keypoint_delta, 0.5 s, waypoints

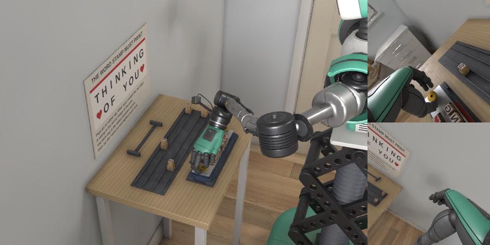R 243 661 1636, 0 100 0, -93 0 38, 96, tips 15 -12 123, 21 106 124, 4 106 125, -13 107 122, -28 104 102. L 57 1040 1153, -2 100 -1, 57 2 82, 30, tips 15 -24 125, 23 -69 125, 6 -69 126, -10 -40 66, -22 -39 59. Base. Camera 1939, 0 60 80, 100 0 0

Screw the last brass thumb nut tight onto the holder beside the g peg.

R500500500 L500507504482500503527499486t500500500m500501500r500500500l501500499 B500500500
